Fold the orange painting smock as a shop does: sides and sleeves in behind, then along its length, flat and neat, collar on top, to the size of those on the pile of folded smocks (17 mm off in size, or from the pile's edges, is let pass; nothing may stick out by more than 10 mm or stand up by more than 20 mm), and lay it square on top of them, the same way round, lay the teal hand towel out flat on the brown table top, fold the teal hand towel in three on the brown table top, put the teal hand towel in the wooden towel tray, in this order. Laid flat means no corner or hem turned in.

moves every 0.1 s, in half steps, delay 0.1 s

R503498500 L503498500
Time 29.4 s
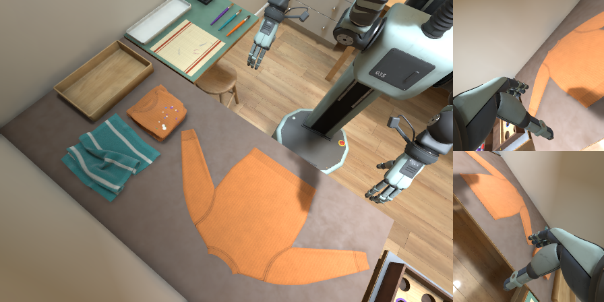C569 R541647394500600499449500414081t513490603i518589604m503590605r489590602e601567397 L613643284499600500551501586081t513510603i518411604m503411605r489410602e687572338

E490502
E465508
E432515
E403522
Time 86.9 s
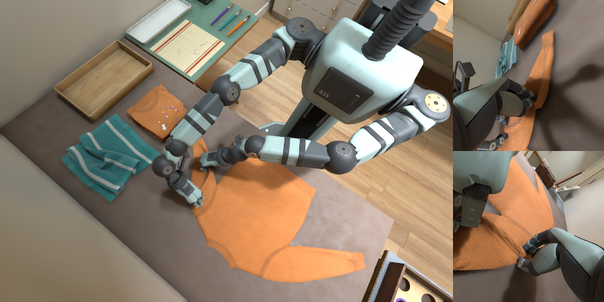C569 R484707285501600496576497435013t514531602i517554604m504558604r489557602e510639352 L497706312497599486599501486000t512454599i519454606m505451607r490460603e586635299

Rt500497502i500499501m500499501
R504502504t500494502i500501501m500501501r500499500
Rt499492503i500503501m500501501r500502500
R506502503t499490503i500505502r500504500
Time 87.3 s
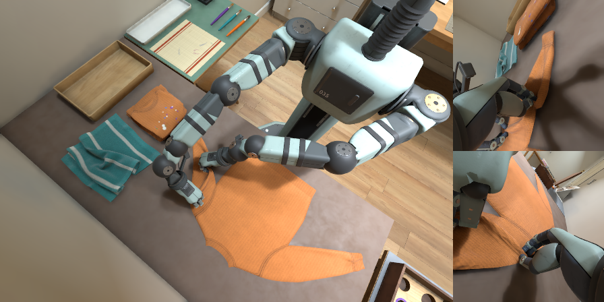C569 R484707285501600496576496435008t514533602i517551604m503555604r489553602e510639352 L497706312497599486599501486000t512454599i519454606m506451607r490460603e586635299

Rt499493502i500504501m500502501r500501500
R507504501t500497501r500499500
Rt500505499i500498499m500499500r500495500
Rt501511497i500494498m500497499
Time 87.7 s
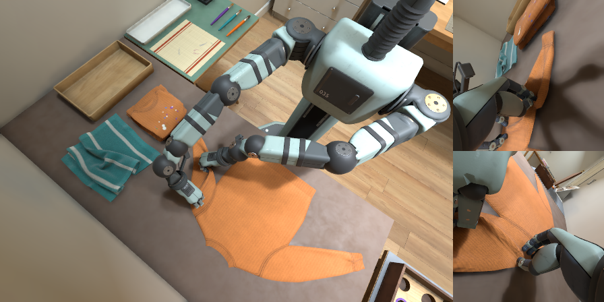C569 R485707285501600496576497435015t513527603i517554605m503556605r489555602e510639352 L497706312497599486599501486000t512454599i519454606m506451607r490460603e586635299

Rt501516495i500491498m500495499
Rt503522490i500487496m500493498
R506502503t503521489i499487495m500493498r500499500
Rt503522487i499485494m500493498r500498500
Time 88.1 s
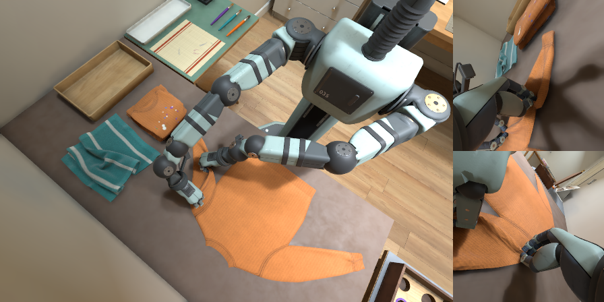C569 R485707285501600496576497435000t514538601i518549603m503551603r489551602e510639352 L497706312497599486599501486000t512454599i519454606m506451607r490460603e586635299

R506502503t503519490i499486495r500497500
hold
R507502501t503518490r500497500
Rt503519490i499484494m501495499
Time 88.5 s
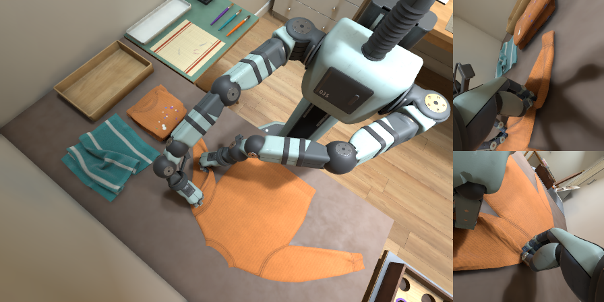C569 R485707285501600496576497435000t513539601i517549604m503548603r489548602e510639352 L497706312497599486599501486000t512454599i519454606m506451607r490460603e586635299

Rt503521488i499483493m501495498r500498500
R507504501t504524486i500481492m501494498
R507504501t506529479i501477488m500491496r500498500
Rt507530478
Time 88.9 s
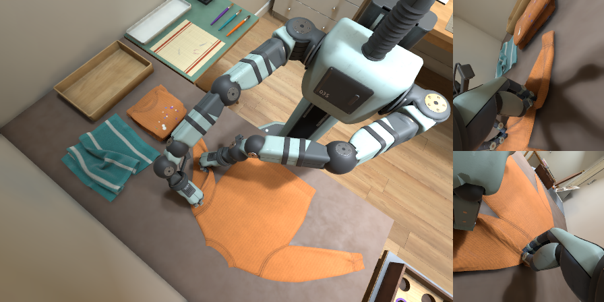C569 R485707284501600496576496435000t512539601i515549604m503547603r489546602e510638352 L497706312497599486599501486000t512454599i519454606m506451607r490460603e586635299

Ri501476488m501491496
R506504503t506530479
Rr500499500
Rt505530478i498476487m501492496
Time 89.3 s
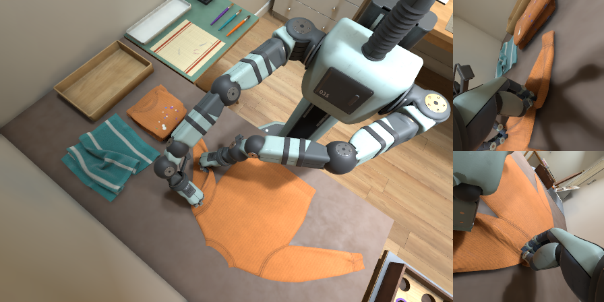C569 R485707284501600496576496435000t513541601i518548605m503545603r489544602e510638352 L497706312497599486599501486000t512454599i519454606m506451607r490460603e586635299

Ri498475487m500491496r500499500
hold
hold
R506500503t506530478r500499500 L504498499
R506496503t506531478i498475487 L506492500
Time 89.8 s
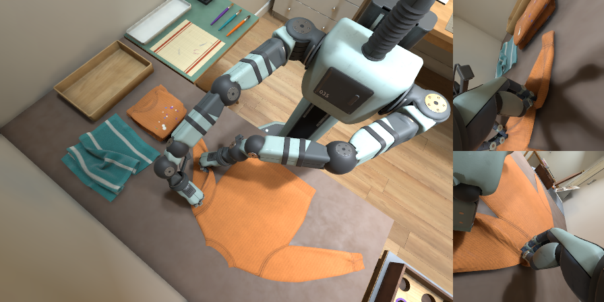C569 R486707284501600496576496435000t513541601i518548605m503544603r489543602e510638352 L497706312497599486599501486000t512454599i519454606m506451607r490460603e586635299

R507488501 L507480499500502500500m499517490
R510480501t506531477 L508470497
R511470500501502501500i498474486m502491496r500499500 L511460494500504500500
R514464497501504501500 L517454492i497524486r500501499
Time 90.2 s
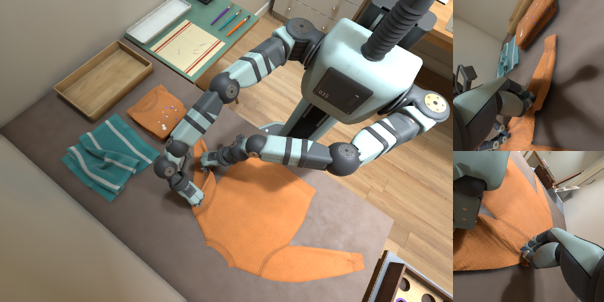C569 R486704284501600497576497435000t513542601i518548605m502544603r489543602e509633353 L498702312497599486599500484000t510453599i518456605m501451607r490460603e588631296

R517462494499504501500m501491495 L523452489501506499500m504517491
R520462492499506501500 L525452486501508499500e518480473
R523464489500506500500 L530452482500508500500
R525466486500506500500t506531477m501491495r500499500 L533456479500510500500
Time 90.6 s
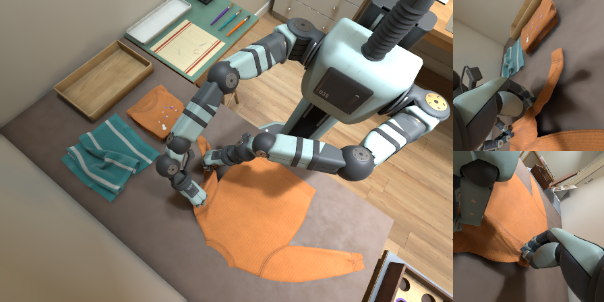C569 R489697282501600496574497433000t513542601i518548605m503544603r489542602e508625355 L501692309498599487598500480000t510453599i518456605m501451607r490460602e591626292

R527470485501508501500 L535460476501510499500
R528472483501508501500 L538462476501510499500
R531474483500508500500t506531476 L541466473501512499500r500501500
R533476482500508500500 L543470472503514500500i498518489
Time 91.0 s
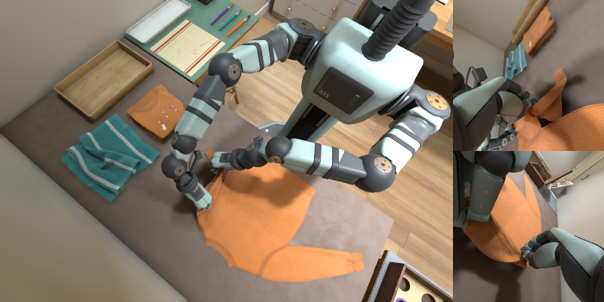C569 R494691278500600497570498429000t513542601i518548605m504544604r489541603e509618354 L508684304497599488596500473000t509452598i517462603m501450607r490460602e598620284

R533480479500510500500 L543474472503514500500t508481485i499512493
R534482477500510500500 L544478470501514499500t507484488
R534484480501510501500 L545482469500514500500i499512492m502509495
R535486479501510501500 L548486469500514500500e544500470
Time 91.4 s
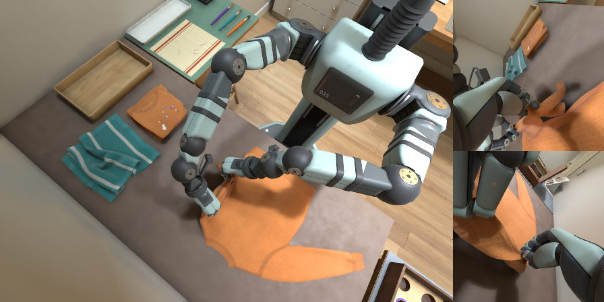C569 R501687273500600497565498424000t513542601i518548605m504544604r489541602e511614353 L517678297496599490593500463000t511446595i517466601m503459603r490461602e607617276

R537490477500510500500 L548490469501514499500t507483487e540504475
R534496477499510501500 L548494469501514499500
R534498477499510501500 L547498468501514499500
R537500477500510500500 L547502468501514499500
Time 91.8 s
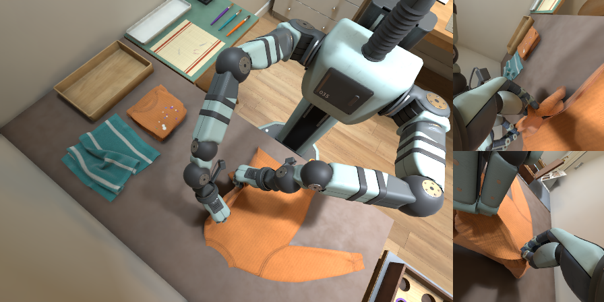C569 R508685268499600498559499419000t513542601i518548605m504544604r489541602e513611351 L527676290495599490588500453000t510445595i517467600m502461603r490461602e616616270

R537502477501510501500 L547506468503514500500
R535506479501510501500e516512479 L545510469503514500500
R533508479500510500500e513516482 L545514469501514499500
R531512480500508500500e516516482 L543518472501514499500
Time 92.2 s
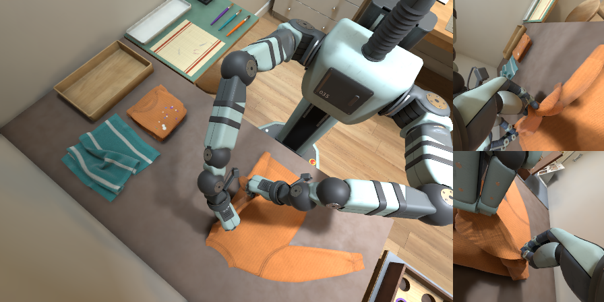C569 R515685262499600499553500415000t513542601i518548605m504544604r489541602e517611348 L537678282495600493583500444000t510444594i517467600m502461603r490461602e625616266

R530516482500508500500 L541524473501514499500
R530520482499510501500 L540528475500512500500
R528522483499510501500 L535530476500510500500
R527524485500506500500 L534534477501510499500
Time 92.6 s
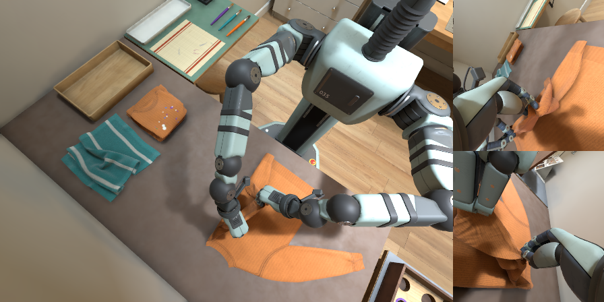C569 R521689257498600499547500412000t513542601i518548605m504544604r489541602e520613344 L546683276494600494577500436000t510444594i517467600m502461603r490461602e632618263

R523528486500506500500 L531540480501510499500e511522494
R520530489500506500500 L527544482500510500500e509526494
R517532492500506500500 L523544486500508500500e501528499
R513530493 L517544489
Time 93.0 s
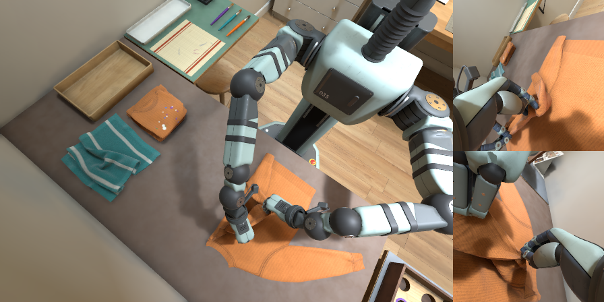C569 R526695254498600499543500409000t513542601i518548605m504544604r489541602e523618340 L553692271494600495571500430000t510444594i517467600m502461603r490461602e636623262

R508528497500502500500 L511540494500502500500
R507522499 L508532497500504500500
R503516500499502501500 L504522499
R501510501 L501516501
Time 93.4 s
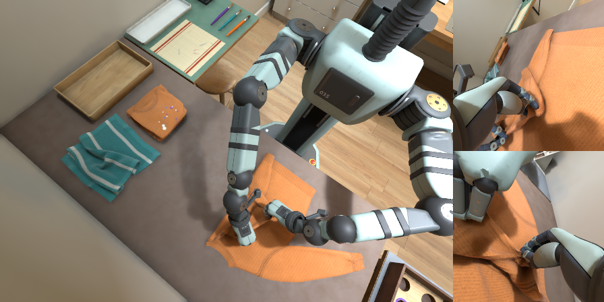C569 R529702252498600500541500409000t513542601i518548605m504544604r489541602e525622338 L555701269494600495569501428000t510444594i517467600m502461602r490461602e636627262

L501508504
R500500503
hold
hold
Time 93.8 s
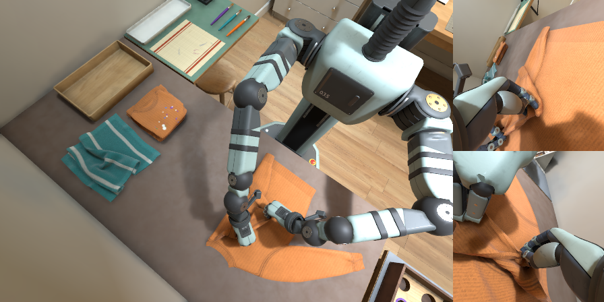C569 R528703252498600499540500408000t513542601i518548606m504544604r489541602e526623338 L556703269494600495569501427000t510444594i517467600m502461602r490461602e636628262

hold
hold
R501498504 L499498501
R500498506 L497498503
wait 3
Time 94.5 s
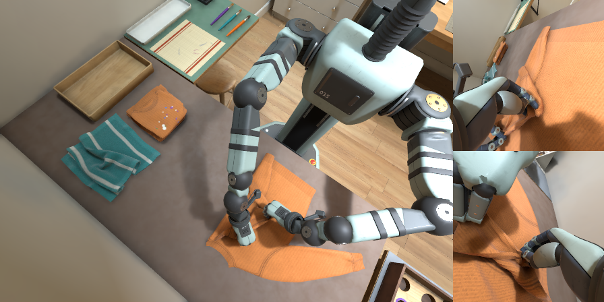C569 R528703252498600499540500408000t513542601i518548606m504544604r489541602e525623338 L555703269494600495569501428000t510444594i517467600m502461602r490461602e635628262

R499496504 L500496503
R499492504 L500490503
R496486507 L497486506
R491482508 L494484508
R487482510 L489484511
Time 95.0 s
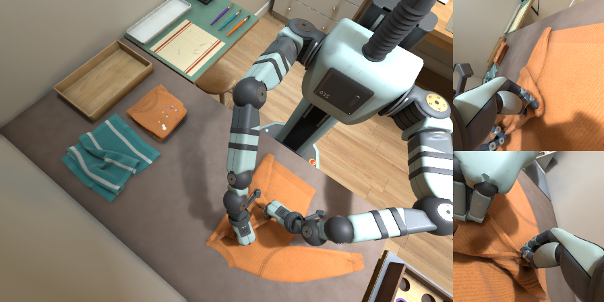C569 R528702253498600499540500408000t513542601i518548606m504544604r489541602e525622339 L555701269494600495569501428000t510444594i517467600m502461602r490461602e635627262

R484488513 L484488516
R482498513 L484498516
R482506513 L483506514
R486512511 L487512510
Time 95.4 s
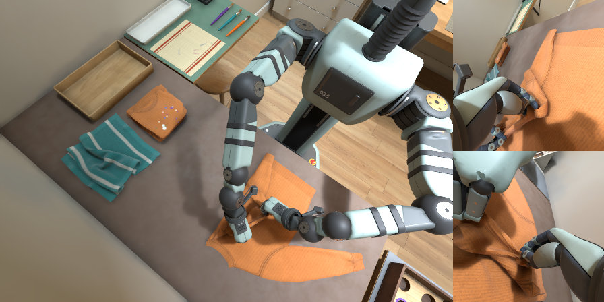C569 R525700254498600499540500408000t513542601i518548606m504544603r489541602e523620340 L552699271494600495569501427000t510444594i517467600m502461602r490461602e633626262

R491516508 L493516507
R494512506 L497514506
R497508503 L499508504
hold
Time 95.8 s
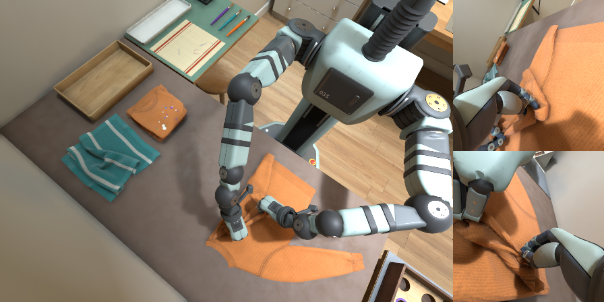C569 R522703256498600499540500408000t513542601i518548606m504544604r489541602e521622341 L550703273495600495569500428000t510444594i517467600m502461602r490461602e630628263

hold
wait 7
R499496504 L499496504
R497494506 L497490506
R496488507 L494482508
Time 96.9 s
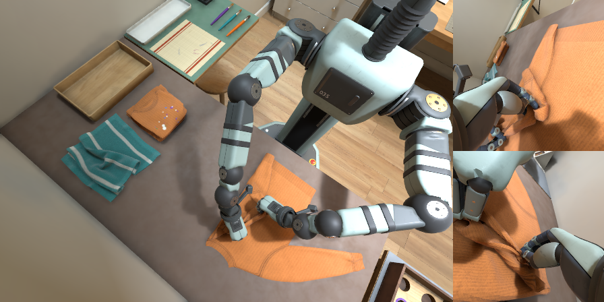C569 R522704256498600499540500408000t513542601i518548606m504544604r489541602e521622341 L549703273494600495569501428000t510444594i517467600m502461602r490461602e630628263

R494484508 L491474511
R490480510 L487468513
R489478511 L484464516r500501500
R486476514 L479462518e480490506
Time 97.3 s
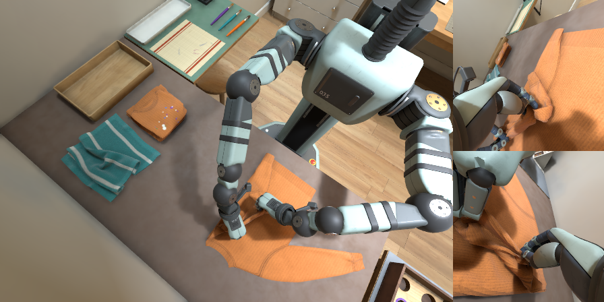C569 R520701257498600499540500408000t513542601i518548606m504544603r489541602e520620342 L547698275494600495569501428000t510444594i517467600m502461602r490461602e629626263

R483478514 L477462520
R483480514 L476462521
R483480517 L473462524499498499500
R482480518500496500500 L470466524499494499500
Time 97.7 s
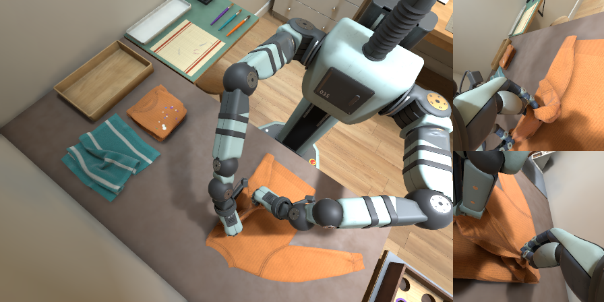C569 R517696260498600499540500408000t513542601i518548606m504544603r489541602e518616345 L542690279494600496569501428000t510444594i517467600m502461602r490462602e625622265

R483482517500490500500 L470468524500488500500
R480484514500486500500 L470468524500480500500
R480486517501484499500 L469472525500476500500
R479488518501484499500 L466476528500478500500
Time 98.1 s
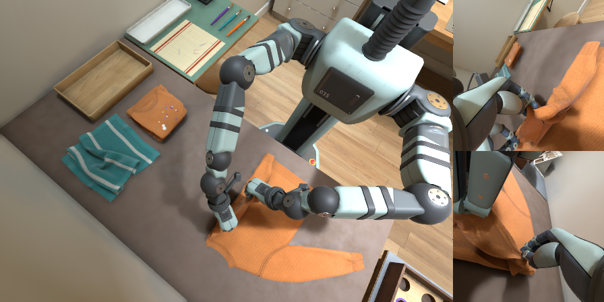C569 R513692263498600499546500411000t513542601i518548605m504544604r489541602e516614348 L535683283496600495575500434000t510444594i517467600m502461602r490462602e621619267

R477490520500486500500 L465482530500480500500
R476498521500492500500 L465494530500486500500
R473504521500496500500 L467504527e465512518
R483512514 L482514516
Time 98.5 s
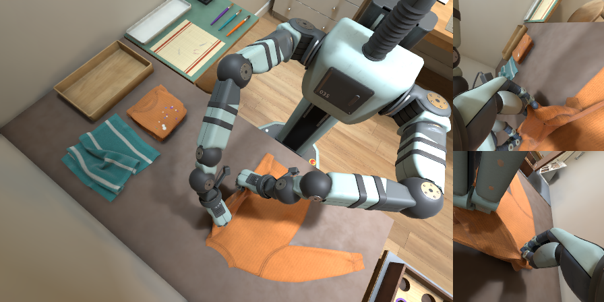C569 R507691267499600499555500416000t513542601i518548605m504544604r489541602e513615350 L526679290497600495584500446000t510444594i517467600m502461602r490462602e613618272

R497514506 L501520501
R511510494 L523516486
R521506487 L538510476
R527504485500502500500 L544508473499502501500
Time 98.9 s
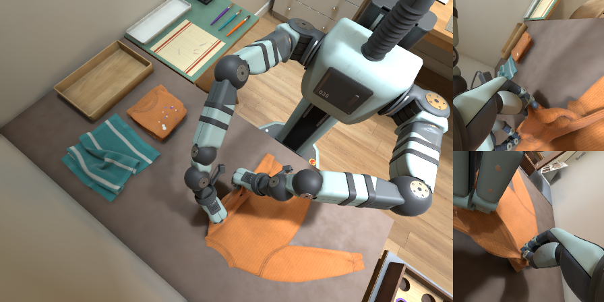C569 R506694268499600499555500417000t513542601i518548605m504544604r489541602e513616350 L526683290497600494584500446000t510444594i517467600m502461602r490462602e614620271

R525506486500504500500 L542512475499506501500
R524510487499510501500 L537520477500514500500
R521514487499516501500 L533526479500522500500
R520514489499518501500 L531528480500526500500
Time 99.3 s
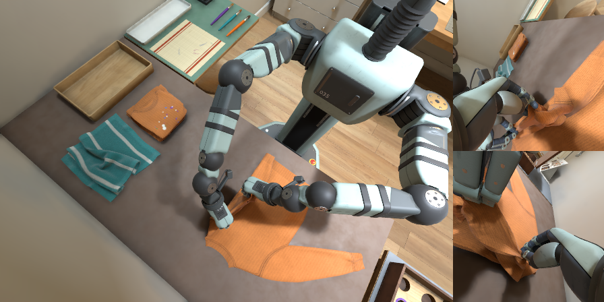C569 R511696264498600499550500414000t513542601i518548605m504544604r489541602e516617347 L536687283496600494580500440000t510444594i517467600m502461602r490462602e622622266

R520516492500518500500e504514493 L531532480501524501500
R520514489500512500500e509518489 L530534482501518501500
R518516490500506500500e510520487 L528534480500510500500
R517514492 L527532482
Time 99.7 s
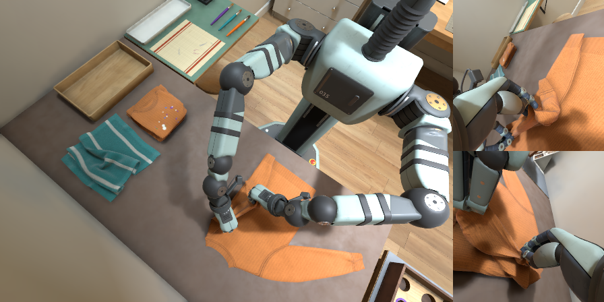C569 R515699262498600499541500409000t513542601i518548605m504544603r489541602e516618346 L541694279494600496570501429000t510444594i517467600m502461602r490462602e624624265

R516514493 L524532487e511522494
R513512493 L520528489e509522494
R510510496 L517522492e507518499
R507506499 L511514494
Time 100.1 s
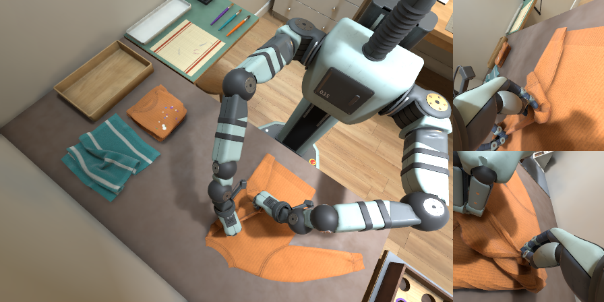C569 R518703259498600499541500409000t513542601i518548606m504544603r489541602e518621344 L546701276494600496569501427000t510444594i517467600m502461602r490462602e627628264

R504502499 L507510499
hold
hold
L501498501
